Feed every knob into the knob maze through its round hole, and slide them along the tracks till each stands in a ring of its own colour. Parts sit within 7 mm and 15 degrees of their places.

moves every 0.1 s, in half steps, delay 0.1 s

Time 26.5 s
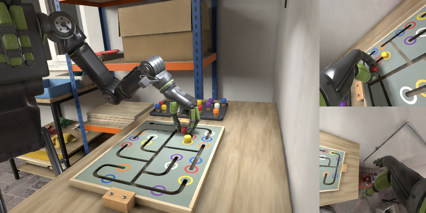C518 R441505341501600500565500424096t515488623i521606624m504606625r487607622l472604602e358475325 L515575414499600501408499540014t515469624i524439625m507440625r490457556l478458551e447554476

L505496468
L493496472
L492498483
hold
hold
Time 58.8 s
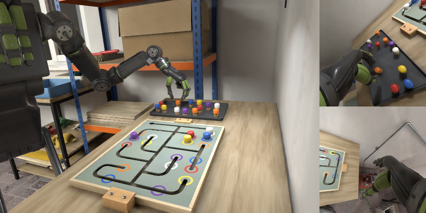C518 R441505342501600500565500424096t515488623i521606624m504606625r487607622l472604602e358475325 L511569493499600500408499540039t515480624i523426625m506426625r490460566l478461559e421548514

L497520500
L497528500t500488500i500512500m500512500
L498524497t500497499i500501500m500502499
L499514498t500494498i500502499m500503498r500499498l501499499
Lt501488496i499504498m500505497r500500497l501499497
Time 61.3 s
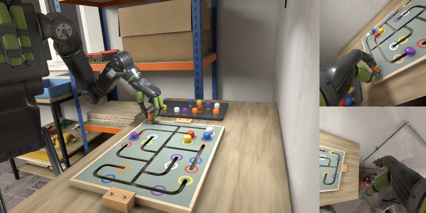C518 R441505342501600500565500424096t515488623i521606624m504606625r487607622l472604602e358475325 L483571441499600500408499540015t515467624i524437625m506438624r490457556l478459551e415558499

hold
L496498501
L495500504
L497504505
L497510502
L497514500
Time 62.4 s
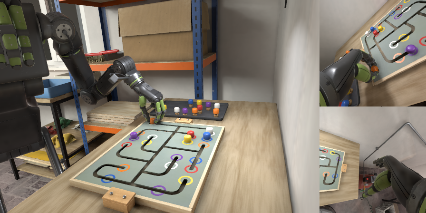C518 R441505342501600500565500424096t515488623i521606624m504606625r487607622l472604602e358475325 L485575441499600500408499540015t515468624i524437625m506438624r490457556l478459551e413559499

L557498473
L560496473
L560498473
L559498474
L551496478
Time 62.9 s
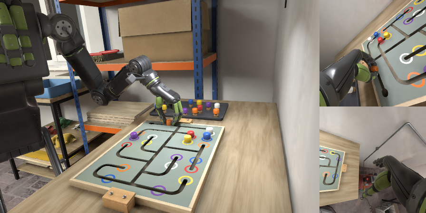C518 R441505341501600500565500424096t515488623i521606624m504606625r487607622l472604602e358475325 L503575433499600501408499540015t515468624i524437625m506438624r490457556l478459551e430558490

L538496483
L516498482
L495496474
L480496462
L476498450
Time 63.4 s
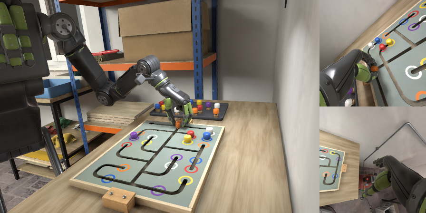C518 R441505342501600500565500424096t515488623i521606624m504606625r487607622l472604602e358475325 L507575428499600501408499540015t515468624i524437625m506438624r490457556l478459551e435558485

L479498453
L485496471
L478498492
L463498511
L446498522
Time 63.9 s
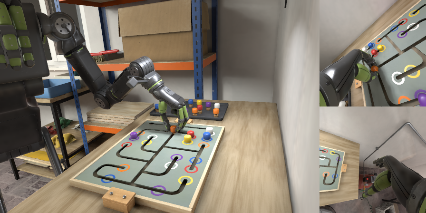C518 R441505341501600500565500424096t515488623i521606624m504606625r487607622l472604602e358475325 L500575421500600500408499540015t515468624i524437625m506438624r490457556l478459551e433560481

L437498527t500490497m500504499
L434498529
L432498530
L437498527
L444498516
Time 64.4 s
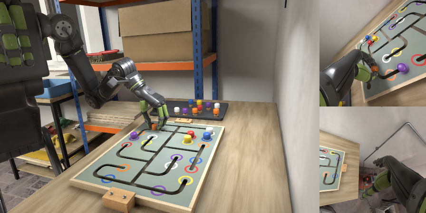C518 R441505341501600500565500424096t515488623i521606624m504606625r487607622l472604602e358475325 L485575427500600500408500540015t515467624i524437625m506438625r490457556l478459551e421561489

L454498500
L462498481
L471498469
L478498466
L486498473
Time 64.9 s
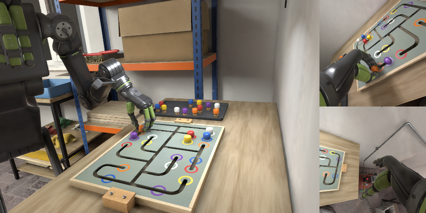C518 R441505341501600500565500424096t515488623i521606624m504606625r487607622l472604602e358475325 L475575423500600500408500540015t515467624i524437625m506438625r490457556l478459551e414563488

hold
hold
hold
Lt501495499i500503499m500502499
L498494501t500501500i500501500m500501500
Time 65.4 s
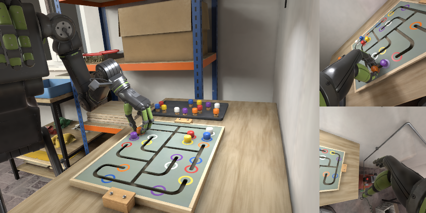C518 R441505342501600500565500424096t515488623i521606624m504606625r487607622l472604602e358475325 L474575422499600500408499540015t515467624i524437625m506438625r490457556l478459551e414563486

L498478501t500502500i500498500m500498500
L504460502t500504500i500495500m500496500
L531456514t500510500i500489500m500489500r500501502l500501502
L562466530i500492500r500504503l500501504
L582482540r500501505l500501503
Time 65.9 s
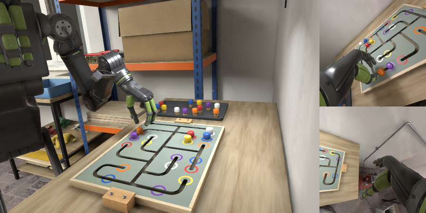C518 R441505341501600500565500424096t515488623i521606624m504606625r487607622l472604602e358475325 L481567425499600500408499540034t515477624i524428625m506428625r490458558l478459553e422562485

L589492542i500499500r500501503l501501505
L589496542r500499505
L590496544t500501500l501501504
L590496544r500499503l500500502
L590496544r500500502
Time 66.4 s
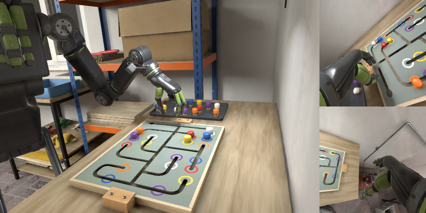C518 R441505341501600500565500424096t515488623i521606624m504606625r487607622l472604602e358475325 L503567435499600500408499540038t515480624i524427625m506426625r490459564l479461559e432558488

L589496542
L589498542r500501501
L589496542r500501501
L589496542
L589496542
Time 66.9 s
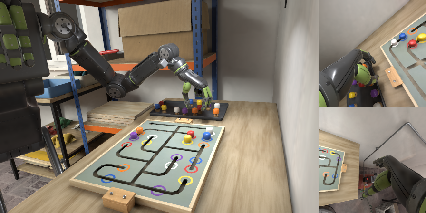C518 R441505341501600500565500424096t515488623i521606624m504606625r487607622l472604602e358475325 L528567447499600500408499540038t515480624i524427625m506426625r490460566l478461559e445551490

L584498539
L562506530
L539512520
L517508509
hold
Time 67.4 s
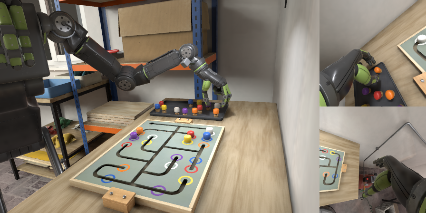C518 R441505341501600500565500424096t515488623i521606624m504606625r487607622l472604602e358475325 L546569455499600500408499540038t515480624i524427625m506426625r490460566l478461559e457542489

hold
hold
hold
hold
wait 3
L496512498t500489500i500511500m500512500
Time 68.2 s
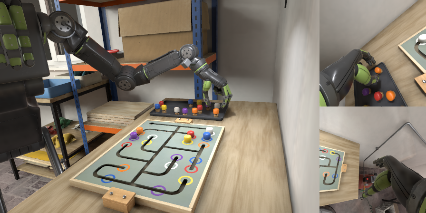C518 R441505341501600500565500424096t515488623i521606624m504606625r487607622l472604602e358475325 L546569455500600501408499540038t515480624i524427625m506426625r490460566l478461559e456543489

L496526498
L496528501t500489500i500511500m500512500
L498518501t500497500i500504500
L497508500500500500500t500502500i500499500m500501500
Lt501497499i499500500m500501499r500500499
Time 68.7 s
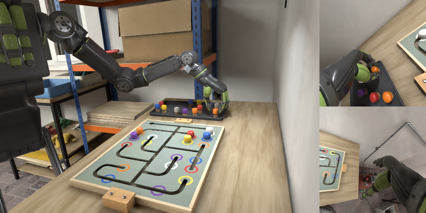C518 R441505341501600500565500424096t515488623i521606624m504606625r487607622l472604602e358475325 L545575455499600501408499540017t514471624i524438625m506439626r490460566l478461559e455544488

Lt502491497i499503499m500503498r500500497l501500498
L498492501t501492498i499503499
L498474501t500496499r500500497l501499497
L494454499t500495499r500500497
L468442495l500500498
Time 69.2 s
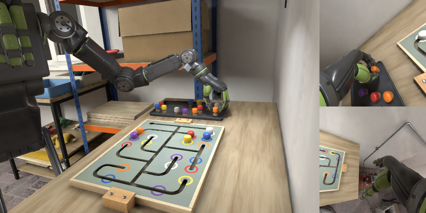C518 R441505341501600500565500424096t515488623i521606624m504606625r487607622l472604602e358475325 L545571455499600501408499540016t515469624i523438625m506439625r490460562l479460556e456543489

L440442488t500493499i500504500m500504499r500500497l500500498
L415460483t500493498i500504499l500500498
L401482481t500492498i499505499m500505499r500499497l500499498
L396496480t500490497i499505498m500506498l500499498
L394498479r500499498l500499498e440536504
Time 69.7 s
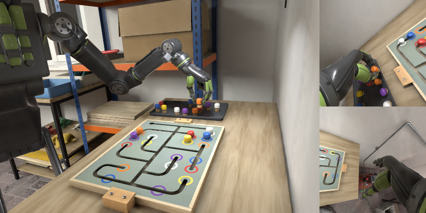C518 R441505341501600500565500424096t515488623i521606624m504606625r487607622l472604602e358475325 L524562450500600501408500540015t515469624i523439625m506440625r490459558l478459553e445550493

L397498479t500488497i499506498m499506497l500499498
L396500480r499499499
L396502480r499499499
L397504479
L400514479
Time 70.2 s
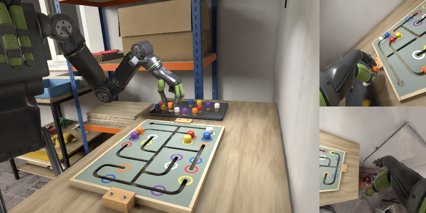C518 R441505341501600500565500424096t515488623i521606624m504606625r487607622l472604602e358475325 L497563445500600500408500540014t515469624i523439625m506440625r490458556l478458551e428557494

L408524480
L436534487
L467536493
L487524500
hold
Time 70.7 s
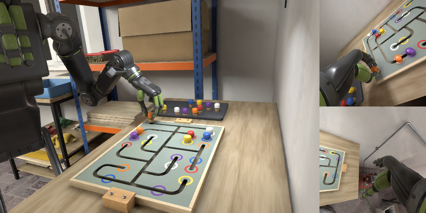C518 R441505341501600500565500424096t515488623i521606624m504606625r487607622l472604602e358475325 L483570441499600500408499540014t515469624i523439625m506440625r490458556l478458551e414560495

hold
hold
hold
L498500497
L498502497
L496508498
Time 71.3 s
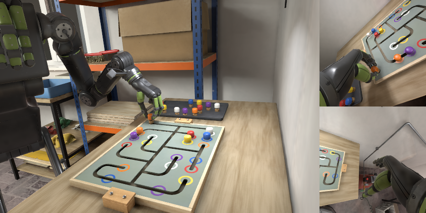C518 R441505342501600500565500424096t515488623i521606624m504606625r487607622l472604602e358475325 L483571441499600500408499540014t515469624i523439625m506440625r490458556l478458551e413560495

L497512500
L497516500
L499514498
L509508495
L523500490
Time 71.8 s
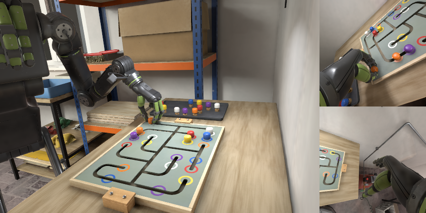C518 R441505342501600500565500424096t515488623i521606624m504606625r487607622l472604602e358475325 L484575441499600500408499540014t515469624i523439625m506440625r490458556l478458551e411560495

L540496484
L553496476
L560496473
L562496472
L560496473t499489496m501505498r500499499
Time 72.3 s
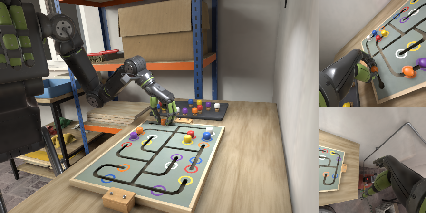C518 R441505341501600500565500424096t515488623i521606624m504606625r487607622l472604602e358475325 L498575435499600501408499540014t514469624i523439625m506440625r490458556l478458551e425560489

L556496474
L544496481
L525496486
L501498476
L484496464
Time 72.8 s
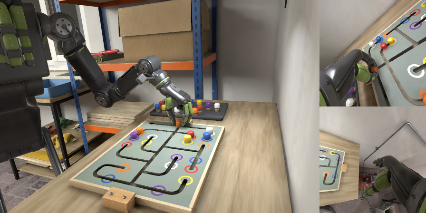C518 R441505341501600500565500424096t515488623i521606624m504606625r487607622l472604602e358475325 L508575430499600501408499540014t513469623i523440625m507439625r490457556l478458551e434559484

L473498450t501489497m499506498
L469498438
L468496433
L470496432
L469498435
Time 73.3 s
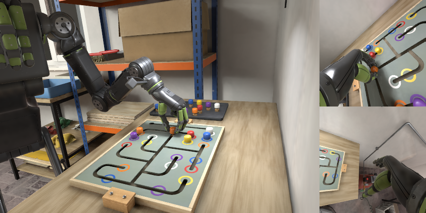C518 R441505341501600500565500424096t515488623i521606624m504606625r487607622l472604602e358475325 L502575414499600501408499540014t513469623i523440625m506439625r490457556l478458551e434560475

L469498435
L471496437t502489498
L472496441
L477498454
L487498470
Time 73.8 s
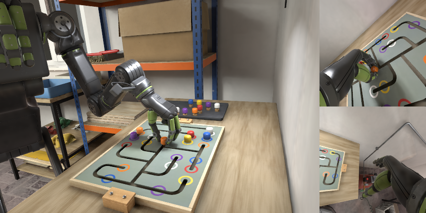C518 R441505341501600500565500424096t515488623i521606624m504606625r487607622l472604602e358475325 L494575397499600501408499540014t514469624i523440625m506439625r490457556l478458551e432561461

L510498480
L532498483
L550496479
L559496474
L563496473
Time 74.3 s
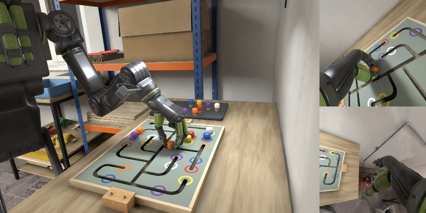C518 R441505341501600500565500424096t515488623i521606624m504606625r487607622l472604602e358475325 L503575391499600501408499540014t514469624i523440625m506440625r490457556l478458551e439558455

L563498473
L559496474
L553496476
L536496484
L519496498
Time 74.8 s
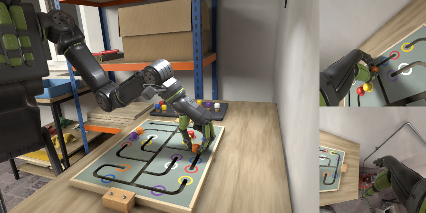C518 R441505341501600500565500424096t515488623i521606624m504606625r487607622l472604602e358475325 L518575385499600501408499540014t514469624i523439625m506440625r490457556l478458551e447552448

L513496523t502488496
L516498543
L516498546
L512496534
L505498516t501493498i500504499m500504499
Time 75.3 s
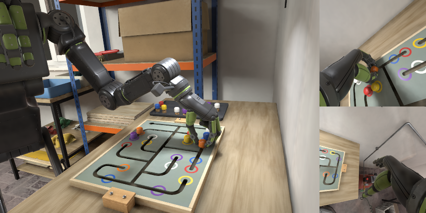C518 R441505342501600500565500424096t515488623i521606624m504606625r487607622l472604602e358475325 L523575392499600500408499540014t515469624i523439625m506439625r490457556l478458551e449551451

hold
L497496500
Lt500492498
hold
hold
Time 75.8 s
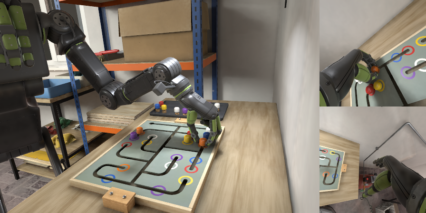C518 R441505341501600500565500424096t515488623i521606624m504606625r487607622l472604602e358475325 L523575393499600501408499540015t515469624i524439625m506439626r490457556l478458551e449552453

hold
L498496501
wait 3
Lt500496499i499502500m500502499
L498494501t501500500i500501500m500501500
L497476502t500502500i500498500m500498500
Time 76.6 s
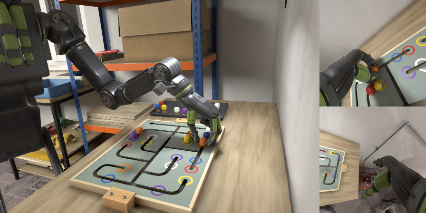C518 R441505341501600500565500424096t515488623i521606624m504606625r487607622l472604602e358475325 L523575393499600501408499540016t514470624i524439625m506439626r490457556l478458551e450551453

L495456507t500504500i500496500m500496500
L486454537t500510500i500489500m500487500r500501502l500501501
L474468571i500489500m500488500r500503503l500500503
L469484593r500502506l500501503
L468492599r500501504l501502506
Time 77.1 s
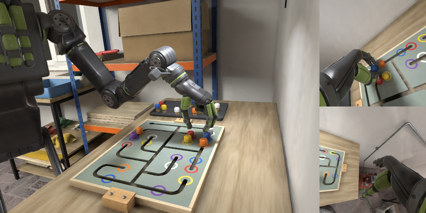C518 R441505341501600500565500424096t515488623i521606624m504606625r487607622l472604602e358475325 L519566406500600500408500540038t515480624i524427625m506426626r490460559l478459553e448554462

L467496600r500500503
L467498600r500500502l500500503
L467498600r500500502l500500502
L468498599r500500502
L468498599r500500502
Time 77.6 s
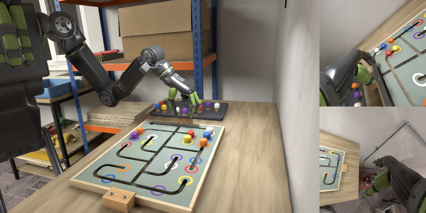C518 R441505341501600500565500424096t515488623i521606624m504606625r487607622l472604602e358475325 L511566431500600500408500540040t515481624i524426625m506426626r490460563l478460558e440557479

L467498600r500500502
L467498600r500500502
L465498598
L467498597
L468498599
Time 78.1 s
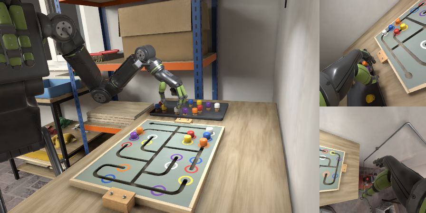C518 R441505342501600500565500424096t515488623i521606624m504606625r487607622l472604602e358475325 L503566458499600500408500540040t515481624i524426625m506426626r490460566l478460559e426557496

L467498600
L467498600
L468498599
L469500593e453490524
L476506573
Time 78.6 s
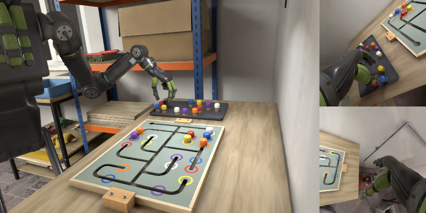C518 R441505342501600500565500424096t515488623i521606624m504606625r487607622l472604602e358475325 L494566487499600500408500540040t515481624i524426625m506426626r490460566l478460559e408554508

L483514546
L492510522
hold
hold
hold
hold
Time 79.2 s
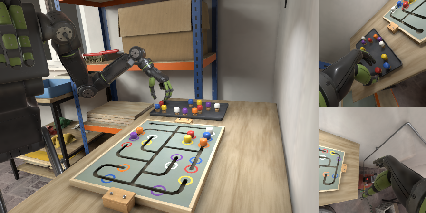C518 R441505342501600500565500424096t515488623i521606624m504606625r487607622l472604602e358475325 L492569493499600500408499540040t515481624i524426625m506426626r490460566l478460559e404553509

hold
L499498498
hold
L499498498
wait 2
L499512498t500488500i500512500m500513499
L499528498
L497528500t500489500i499512500m500512500
L497518500t500496500m500505500
